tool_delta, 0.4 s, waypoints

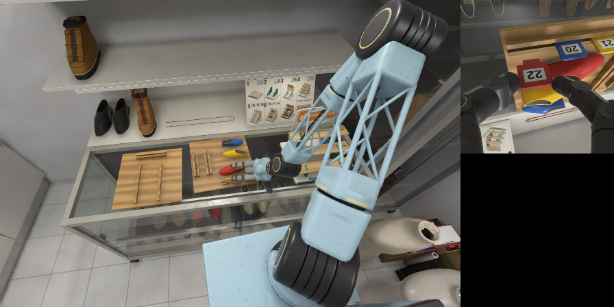R 111 886 550, -34 84 43, -94 -28 -19, 36, tips 0 -32 176, 30 95 176, 0 27 177, -30 101 175. Base. Head -12 53. Camera 1870, 0 80 60, 100 0 0

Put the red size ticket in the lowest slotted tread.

R494504489500500500485t500507498i500499500m500490497r500507495
